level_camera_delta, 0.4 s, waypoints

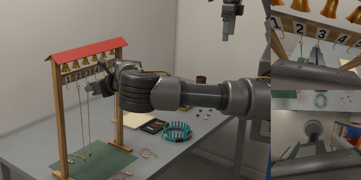R 357 297 1345, 0 100 0, 42 0 91, 110. L -176 488 1265, -71 39 59, 64 0 77, 3. Base. Camera 835, 0 36 93, 100 0 0

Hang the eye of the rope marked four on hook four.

R500500500 L508488494500500500497 B500500500
